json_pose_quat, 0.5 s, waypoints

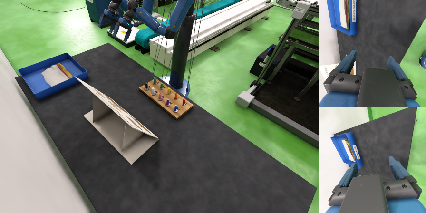R 540 -194 190, 60 6 -80, -79 -8 -60, 94. L 521 -3 190, 60 7 -80, -80 -8 -60, 94. Base. Camera 1034 1092 786, -43 -51 -75, -79 61 3
{"right": {"position": [0.540, -0.194, 0.190], "rotation": [0.236, -0.703, 0.635, -0.214], "gripper": 0.094}, "left": {"position": [0.521, -0.003, 0.190], "rotation": [0.237, -0.703, 0.637, -0.210], "gripper": 0.094}, "base": [0.000, 0.000, 0.000]}

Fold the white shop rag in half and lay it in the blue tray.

{"done": true}
